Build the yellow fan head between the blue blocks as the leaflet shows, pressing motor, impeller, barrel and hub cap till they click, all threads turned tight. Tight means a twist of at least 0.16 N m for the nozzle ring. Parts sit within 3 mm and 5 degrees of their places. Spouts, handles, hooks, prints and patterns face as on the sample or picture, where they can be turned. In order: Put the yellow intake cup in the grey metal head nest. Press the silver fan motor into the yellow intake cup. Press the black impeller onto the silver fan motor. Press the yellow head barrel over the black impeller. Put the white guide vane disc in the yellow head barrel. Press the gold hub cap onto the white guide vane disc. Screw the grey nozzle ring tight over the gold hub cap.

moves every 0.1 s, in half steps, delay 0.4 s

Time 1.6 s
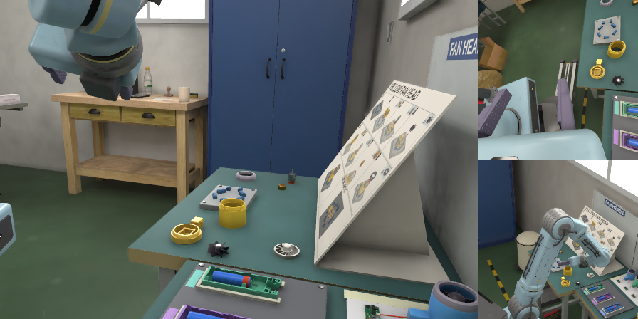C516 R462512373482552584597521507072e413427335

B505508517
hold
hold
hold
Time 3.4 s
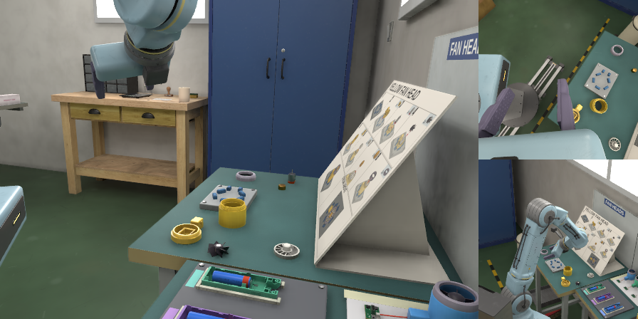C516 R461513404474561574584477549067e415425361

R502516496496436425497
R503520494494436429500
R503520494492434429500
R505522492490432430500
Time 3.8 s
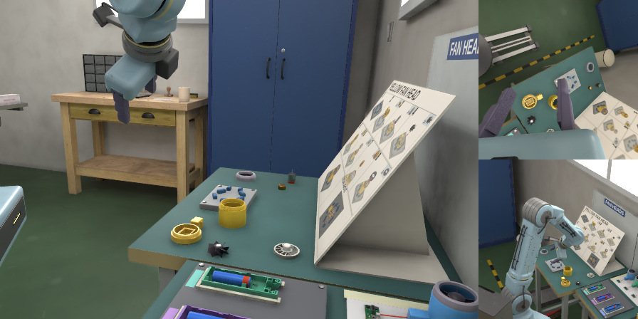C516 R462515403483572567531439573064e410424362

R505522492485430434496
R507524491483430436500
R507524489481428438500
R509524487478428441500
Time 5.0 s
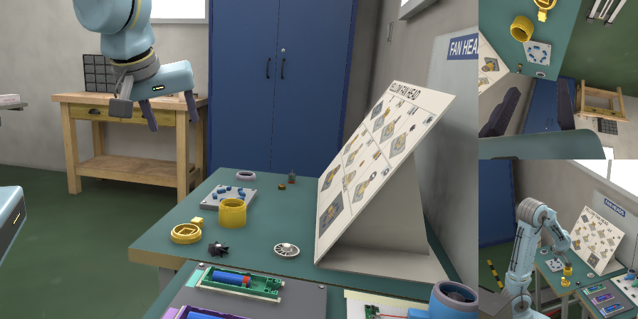C516 R467530398519590539405527482057e405422362

R519514492456426461500
R513510495461440470500
R511506495468452476500
R510504497472458479500
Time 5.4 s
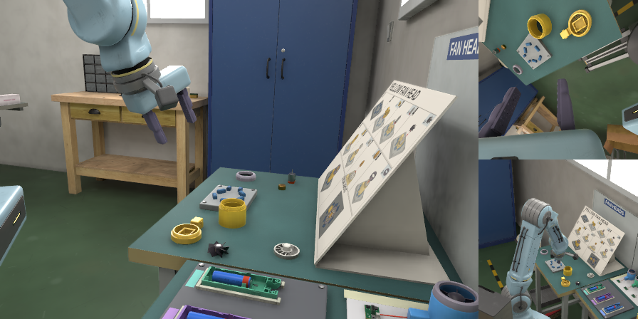C516 R470534395531591529446541427057e409424359

R508504497472460481500
R508506499474462483500
R508504499477468485500
R506502499485480490500
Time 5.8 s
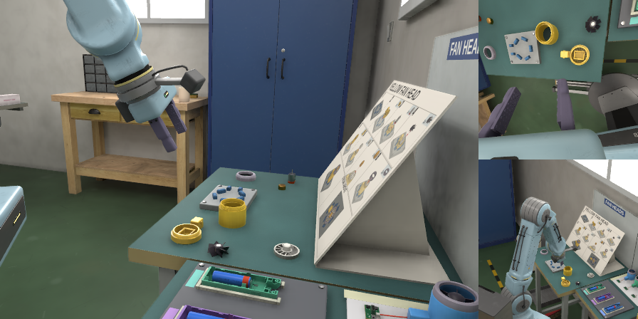C516 R474536394541589520495524403057e410424364

R502500500491490493500
R500502498496496498500
hold
hold
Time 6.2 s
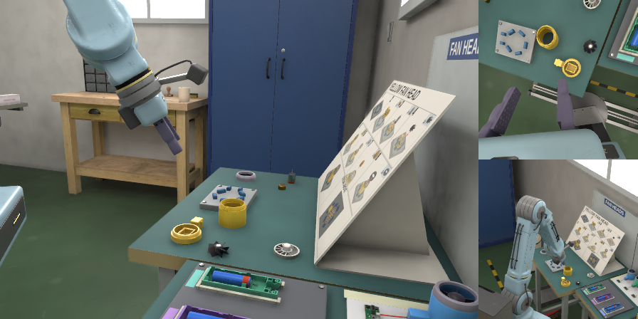C516 R476537393548586516525504403057e410424372

hold
R502504498e505502509
R505514494e515506514
R509536489e538516518
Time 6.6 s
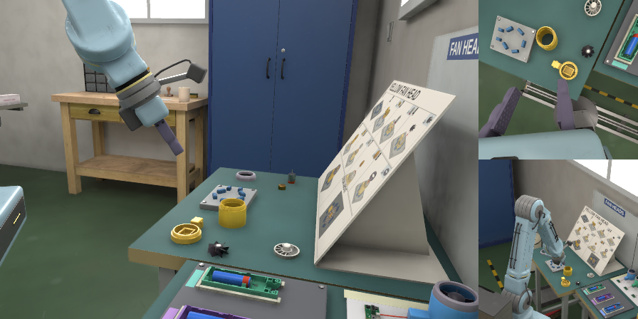C516 R476538393549586515530500405057e409424374

R514558481e563528529
R519580476e586544542
R521590474e598556541
R519586474e595560531
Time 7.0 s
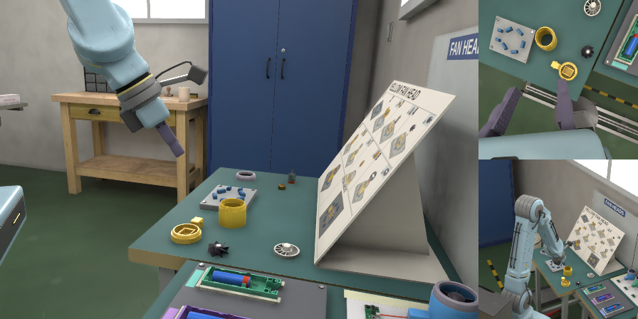C516 R476539393549586515530500405057e411425375

R517568476
R510542485
R505522492
hold
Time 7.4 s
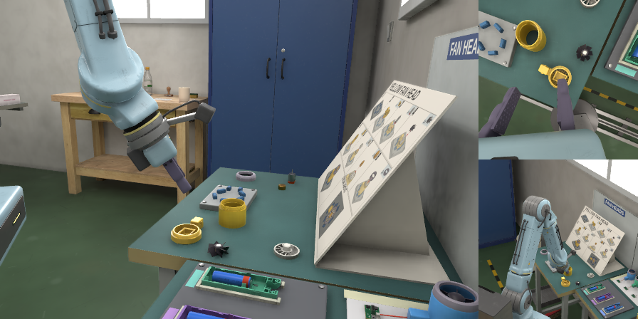C516 R480555388549586516530500405057e428434383

hold
hold
R500504500
R500510500
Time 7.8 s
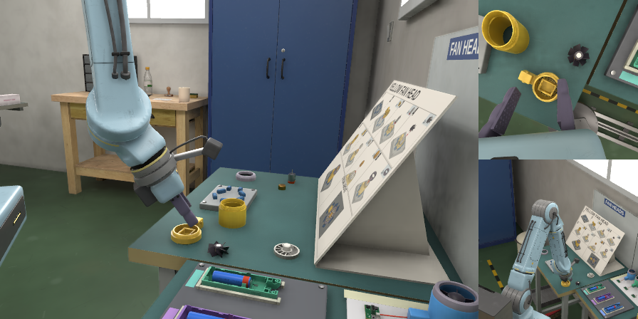C516 R482565385549586516530500405057e440442385

R500518502500498500500
R498522504
R498520504
R498512502
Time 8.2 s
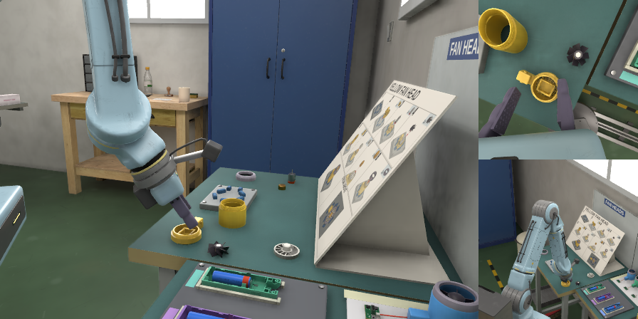C516 R482566385549586516530500405057e440442385

hold
hold
R500500502500500500483
hold
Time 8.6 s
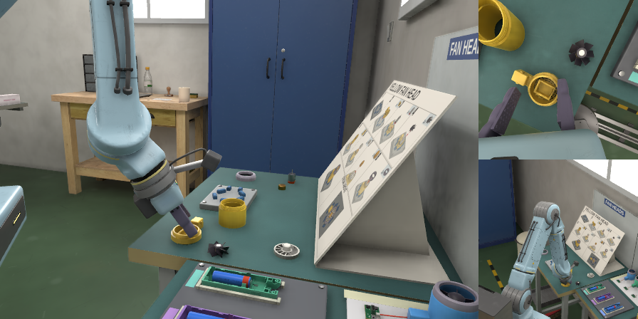C516 R482570385549586516531500405057e444446388

R500500500
hold
hold
hold
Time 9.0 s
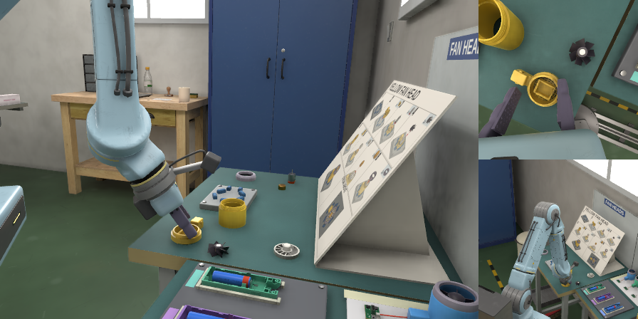C516 R482570385549586516531500405053e444446388

R500500500500500500493
R500500500500500500504
hold
hold
hold
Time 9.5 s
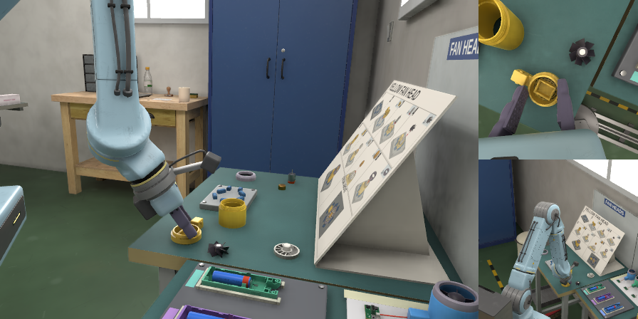C516 R482570385549586516531500405045e444446388

hold
R500494500
R500484502
R505468511
R510454523500498500500
R521450551500496500500
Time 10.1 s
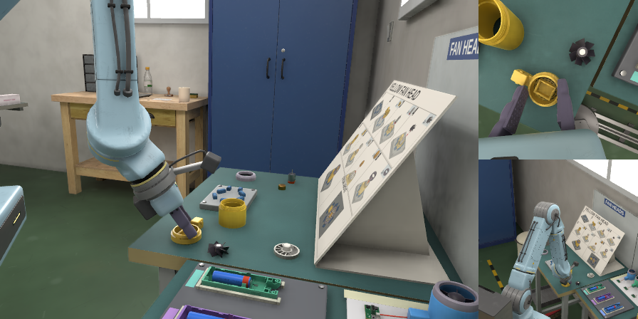C516 R482570385549586516531500405045e444446388

R532456576500494500500
R540470591500494500500
R542482597500494500500
R543496599500494500500
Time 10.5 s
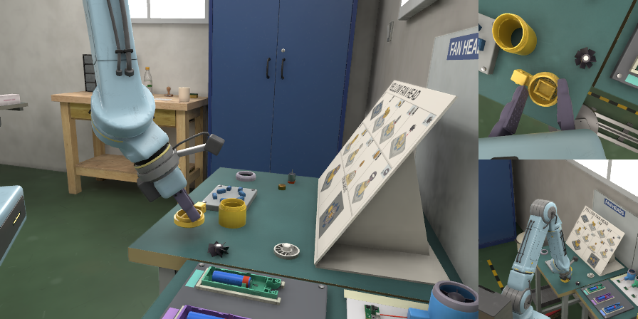C516 R484562389549586517532500405045e438441387

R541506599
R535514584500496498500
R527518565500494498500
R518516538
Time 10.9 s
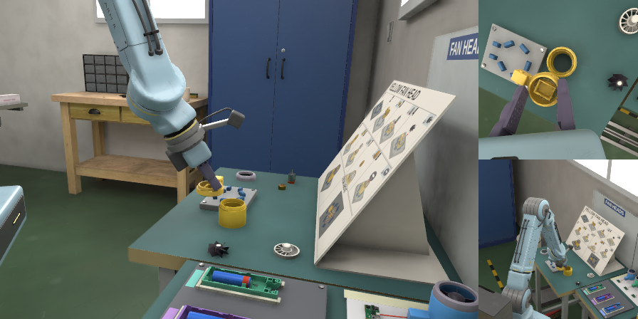C516 R492557409548586518536500407044e432439392

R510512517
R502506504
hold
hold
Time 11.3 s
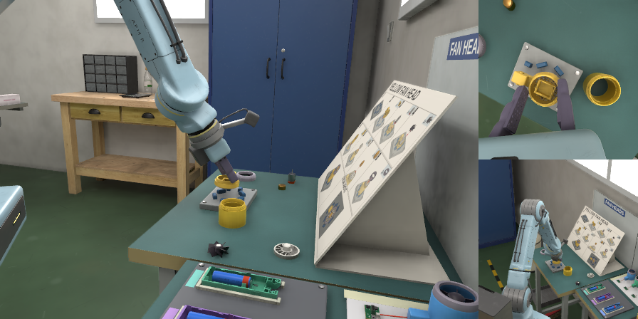C516 R499560425548586520539500408042e435445403

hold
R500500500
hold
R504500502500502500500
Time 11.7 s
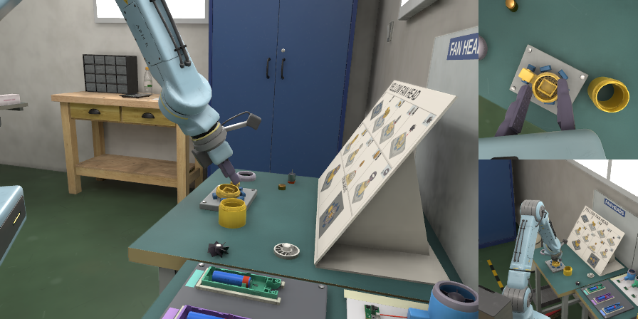C516 R499561426548586520539500408039e436447405

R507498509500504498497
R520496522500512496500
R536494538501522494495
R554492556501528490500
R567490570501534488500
